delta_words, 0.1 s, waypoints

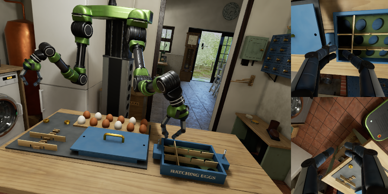R -685 321 980, -11 99 -8, 78 14 62, 25, tips 0 -22 145, 12 20 146, -12 20 146. L 153 368 617, -10 99 1, 97 10 -22, 14, tips 0 16 146, 12 -14 146, -12 -15 147. Base. Camera 501, 4 32 95, 99 -12 0

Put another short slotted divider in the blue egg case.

R right 0 tipright 1 open 1t500500500i500500500m500500500 L left 107 up 13 away 10 cw 16 open 1t500500500i500500500m500501500 B500500500
